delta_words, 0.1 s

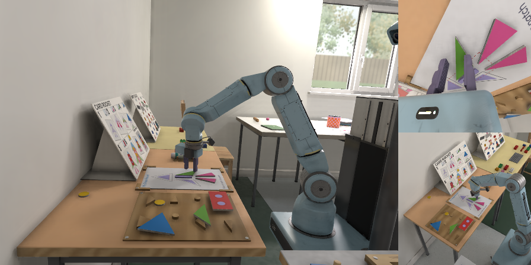R 0 326 952, 6 99 14, 84 3 -54, 31. Base. Camera 349, 1 19 98, 100 -6 0

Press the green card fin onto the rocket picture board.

R left 18 down 1 tipleft 1 B500500500
